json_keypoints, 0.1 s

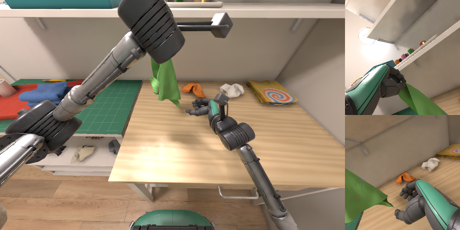R 522 -81 127, 53 71 -47, 81 -59 1, 37, tips 15 21 124, 21 73 125, 4 73 125, -12 73 122, -28 76 110. L 553 36 363, 70 10 -71, -70 -9 -71, 0, tips 15 -55 122, 21 -65 125, 4 -59 124, -13 -58 122, -27 -60 110. Base. Head 0 36. Camera 169 0 457, 68 0 -73, 0 -100 0
{"right": {"points": [458.7, -166.4, 182.9, 498.6, -64.2, 126.4, 545.0, -98.1, 127.0], "thumb": [15.0, 20.8, 124.4], "index": [21.0, 73.2, 125.1], "middle": [4.2, 73.4, 125.2], "ring": [-12.5, 73.4, 121.8], "little": [-27.6, 75.9, 109.5]}, "left": {"points": [468.8, 24.4, 448.1, 545.8, 35.1, 356.1, 559.8, 37.0, 370.2], "thumb": [14.8, -54.5, 121.6], "index": [20.9, -65.3, 125.1], "middle": [3.9, -59.2, 124.4], "ring": [-13.0, -58.1, 121.9], "little": [-27.1, -60.0, 109.6]}, "base": [0.0, 0.0, 0.000], "head": [0.001, 0.628]}

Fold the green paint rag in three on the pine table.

{"right": {"points": [467.8, -147.5, 177.8, 507.7, -45.2, 121.4, 554.1, -79.2, 122.1], "thumb": [15.1, 20.8, 123.9], "index": [21.0, 73.4, 125.1], "middle": [4.2, 73.7, 125.1], "ring": [-12.5, 73.2, 121.8], "little": [-27.6, 75.3, 109.5]}, "left": {"points": [468.7, 24.4, 448.2, 545.7, 35.1, 356.3, 559.7, 37.0, 370.4], "thumb": [18.9, -75.0, 110.3], "index": [20.2, -49.6, 120.1], "middle": [4.4, -53.3, 122.0], "ring": [-12.5, -58.9, 122.0]}, "base": [0.0, 0.1, 0.000]}
